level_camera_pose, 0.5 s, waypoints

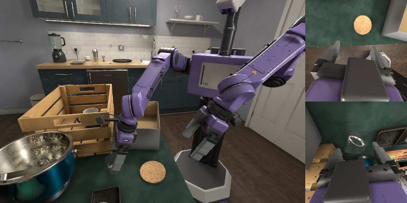R -126 394 397, -33 94 -10, 29 0 -96, 94. L 136 302 365, -47 88 -2, -4 0 100, 94. Camera 1225, 1 39 92, 100 -3 0
R468598349467594490529500404094 L534576341453588498496500600094

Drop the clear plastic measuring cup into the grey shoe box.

R466606348467594490529500404094 L534576341454589499497500600094
